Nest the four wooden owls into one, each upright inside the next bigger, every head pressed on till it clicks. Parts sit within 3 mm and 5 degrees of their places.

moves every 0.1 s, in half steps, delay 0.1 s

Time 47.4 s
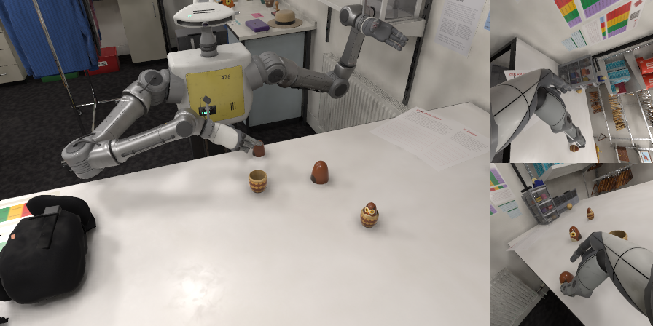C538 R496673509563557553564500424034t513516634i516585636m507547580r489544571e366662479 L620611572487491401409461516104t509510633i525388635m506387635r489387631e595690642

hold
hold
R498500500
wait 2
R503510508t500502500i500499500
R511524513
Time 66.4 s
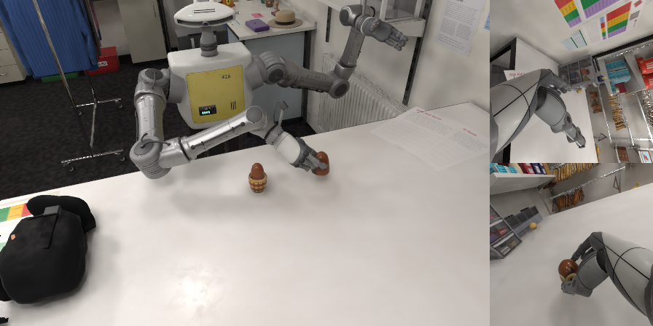C538 R548672474579559516519500402027t514520634i517578635m507547571r489544563e420659471 L620611572487491401409461516104t509510633i525388635m506387635r489387631e595690642

R498496502t502520496m500501498r500501498
R490482501t502520496m500501498r500502499
R480466498t502520496m500501499
R462450495500502500500t502520496m500501499
R445440491t502520496
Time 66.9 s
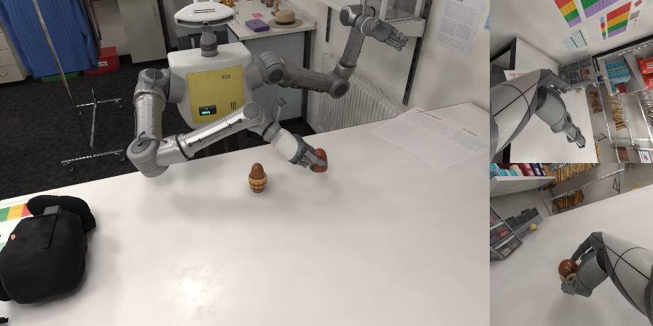C538 R545668474579559515519500402027t514520634i517578635m507548568r489547560e418657471 L620612572487491401409461516104t509510633i525388635m506387635r489387631e595690642

R429440490500502500500t502520496e443472491
R421444487t502520496e434478495
R413454485500502500500t502520496
R409462487t502520496
R405472486500502500500t502520496
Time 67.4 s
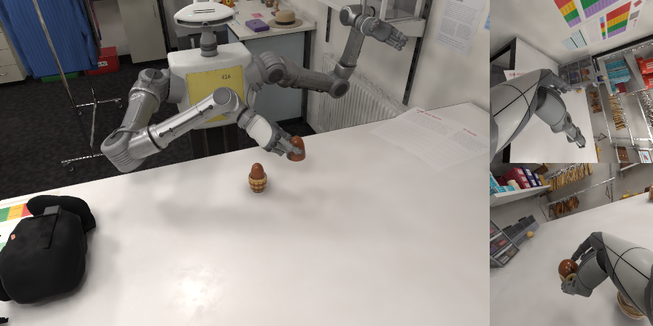C538 R525654470580559513516500401028t514520634i517578635m507549567r489547560e402650469 L620611572487491401409461516104t509510633i525388635m506387635r489387631e595690642

R405482484t502520496
R409498485t502520496
R415508487500500500500t502520496
R437516491t502520496
R460518495t502520496
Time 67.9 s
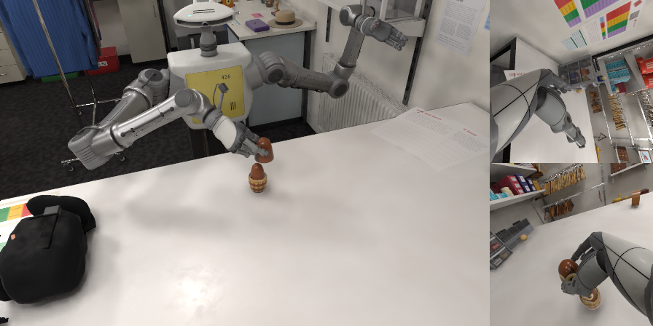C538 R502652466580559512515499401028t514520634i517578635m507549567r489547560e377649473 L620611572487491401409461516104t509510633i525388635m506387635r489387631e595690642

R480512498t502520496
R492504499t502520496
R496500500500502502500t502520496
Rt502520496
R498498502500500500500t502520496
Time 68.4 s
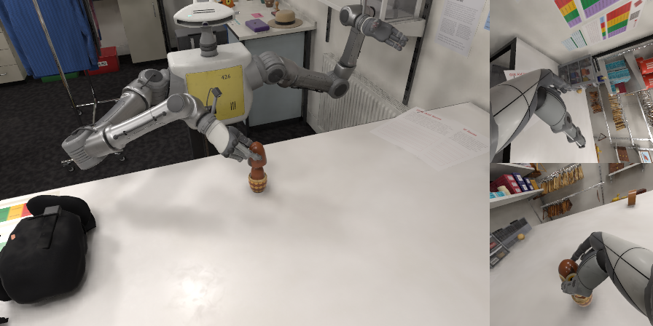C538 R498655465580559511514500401028t514520634i517578635m507549567r489547560e371650475 L620612572487491401409461516104t509510633i525388635m506387635r489387631e595690642

Rt502520496
R498500502t502520496
R498510502502500500500t502520496
R498524502t502520496
R498534502502500500500t502520496
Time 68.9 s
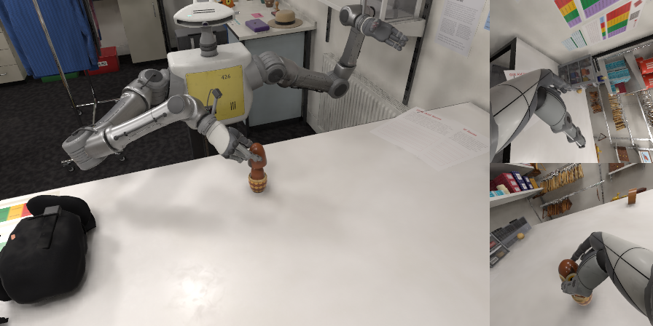C538 R498656466580559512515501401028t514520634i517578635m507549567r489547560e372651475 L620611572487491401409461516104t509510633i525388635m506387635r489387631e595690642

R496538502t502520496
R496536502t502520496
R498534504t502520496
R498526502t502520496
R498520502t502520496
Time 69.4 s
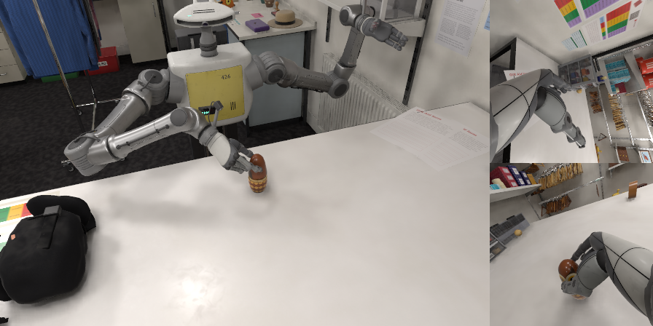C538 R498666466580559513515501401028t514520634i517578635m507549567r489547560e370657476 L620611572487491401409461516104t509510633i525388635m506387635r489387631e595690642

R498514502t502520496
R498516502t502520496
R498518500t502520496
R498522500t502520496
R498520500t502520496
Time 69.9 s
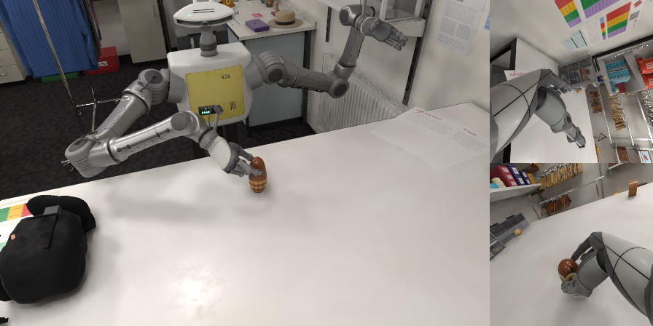C538 R498669466580559512515501401028t514520634i518578635m507549567r489547560e370659477 L620611572487491401409461516104t509510633i525388635m506387635r489387631e595690642

Rt501520496
R498508500t501519496
R498500500t501519496
R498494500t501519496
R498488502t501520496
R498482502t501520496
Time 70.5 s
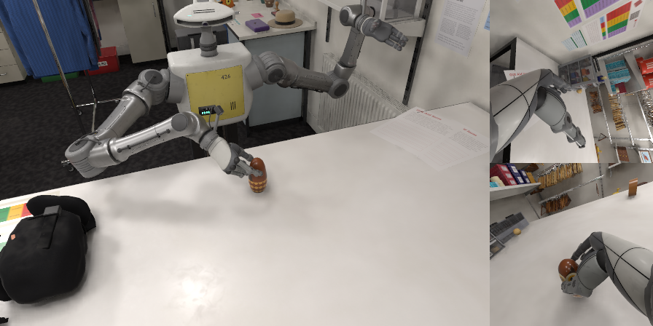C538 R498669466580559513515501401028t514520634i517578635m507549567r489547560e370659477 L620612572487491401409461516104t509510633i525388635m506387635r489387631e595690642

R498480504t501520496
R496486502t501520496
Rt501520496
R498498502t501520496
R498498502t501520496
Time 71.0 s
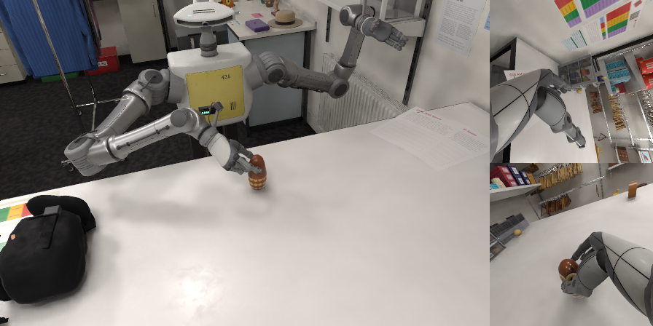C538 R498666466579559513515501401028t514520634i517578635m507549567r489547560e370657476 L620611572487491401409461516104t509510633i525388635m506387635r489387631e595690642

Rt501520496
Rt501520496
R498504502t501520496
R498510502t501520496
R498512502t501520496
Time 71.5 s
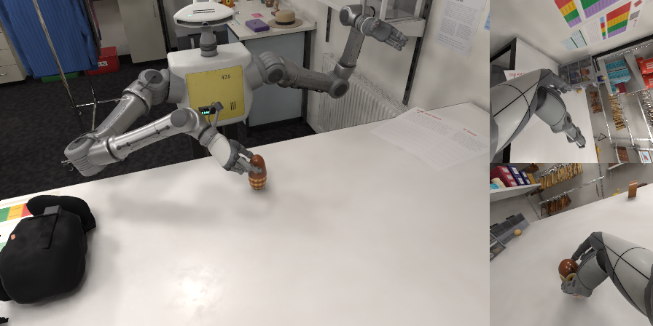C538 R498667466579559513515501401028t514520634i517578635m507549567r489547560e370658476 L620611572487491401409461516104t509510633i525388635m506387635r489387631e595690642

R496510502t501520496
R496506502t500520496
Rt500520496
R498500502t500520496
Rt500520496
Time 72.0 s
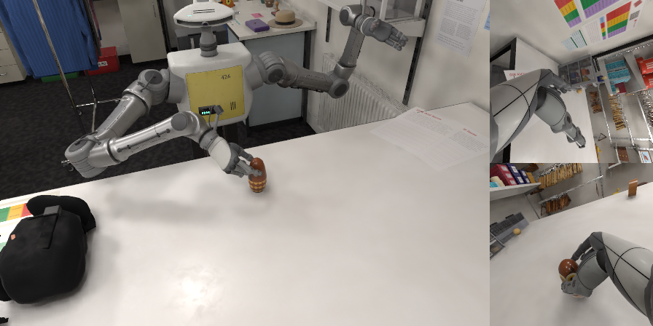C538 R498669466580559513515501401028t514520634i517578635m507549567r489547560e370659477 L620611572487491401409461516104t509510633i525388635m506387635r489387631e595690642

Rt500520496
Rt500520496
Rt500517497i502483496
Rt500507499i501493499
Rt500499500i499500500
Ri500501500
hold
Rt500500499i500501500
Rt500498500i500502500
Rt499495500i499507500m500499503r500499502
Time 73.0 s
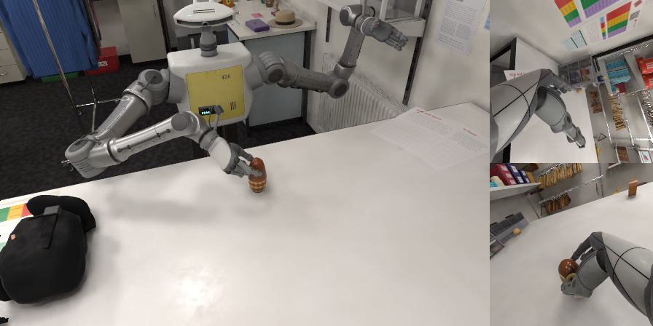C538 R498669466579559513515501401031t513517634i517580635m507549567r489547560e370659477 L620611572487491401409461516104t509510633i525388635m506387635r489387631e595690642

Rt499493500i500508500m500498507r500498505
Rt499496500i499506500m500498508r500499506
Rt500499500m500499508r500499506
Rm500500506r500499505
Ri500501500r500498504
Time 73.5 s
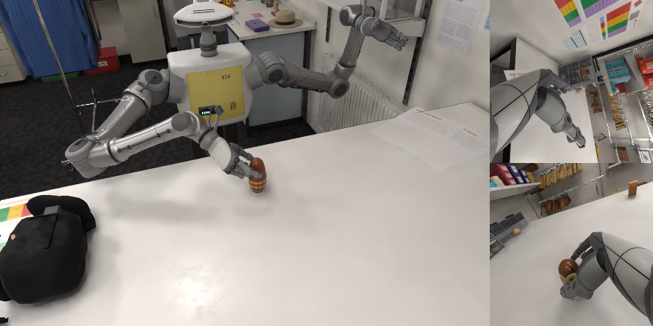C538 R498669466579559513515501401040t512511633i516588635m507546576r489545567e370659477 L620611572487491401409461516104t509510633i525388635m506387635r489387631e595690642

R486484499t499497500i500505500r500499503
R472468498t499493500i500508500
R454450494t498490500i500510500m500500501
R438436493t499492500i500508500
R425428490t499495500
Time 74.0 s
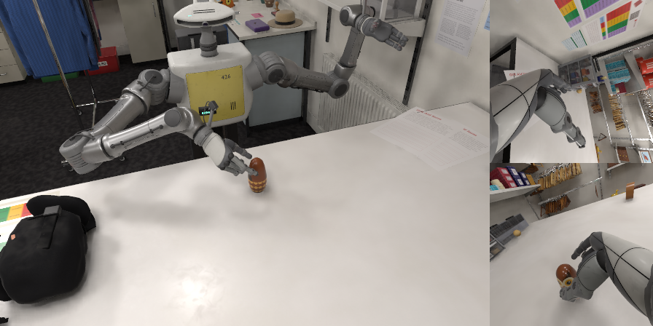C538 R493663465580559512514501401049t511506634i516596635m507547580r489544571e365655478 L620612572487491401409461516104t509510633i525388635m506387635r489387631e595690642

R419430489
R419436489
R421442487
R435454489
R452470494
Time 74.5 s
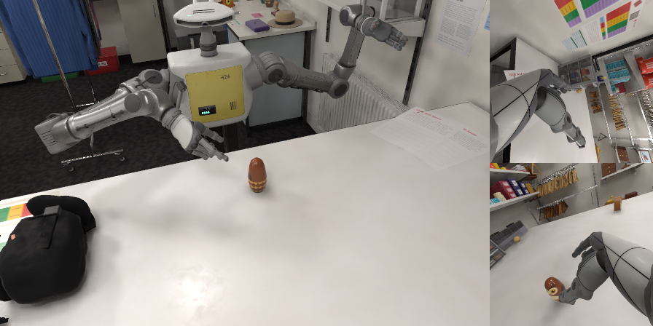C538 R473646462580559512514501401056t511501634i516601635m507547580r489544571e347643489 L620611572487491401409461516104t509510633i525388635m506387635r489387631e595690642

R474486498
R490494499
hold
hold
hold
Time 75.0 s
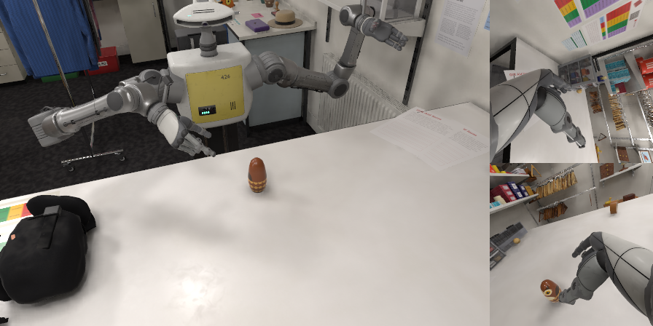C538 R466642461579559513515501401056t511501634i516601635m507547580r489544571e342641493 L620611572487491401409461516104t509510633i525388635m506387635r489387631e595690642

hold
hold
hold
hold
hold
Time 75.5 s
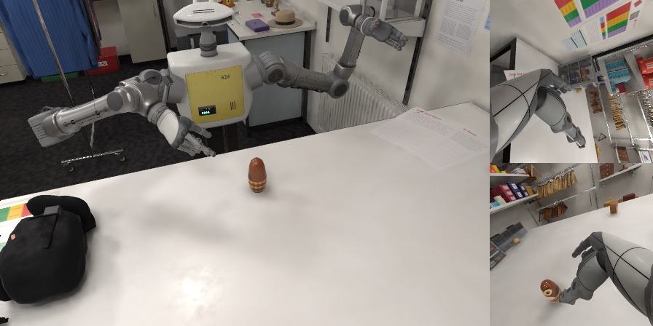C538 R466642461580559513515501401056t511501634i516601635m507547580r489544571e342641493 L620611572487491401409461516104t509510633i525388635m506387635r489387631e595690642

hold
hold
hold
hold
hold
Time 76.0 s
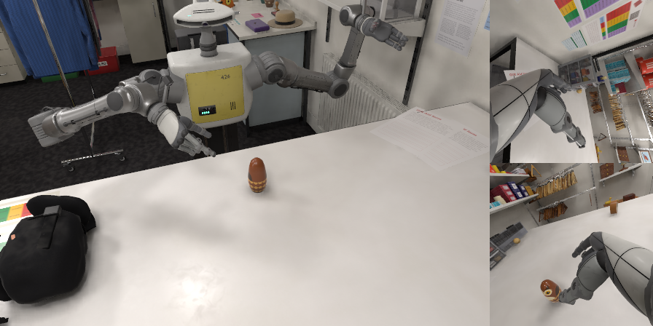C538 R466642461580559513515501401056t511501634i516601635m507547580r489544571e342641493 L620611572487491401409461516104t509510633i525388635m506387635r489387631e595690642

done
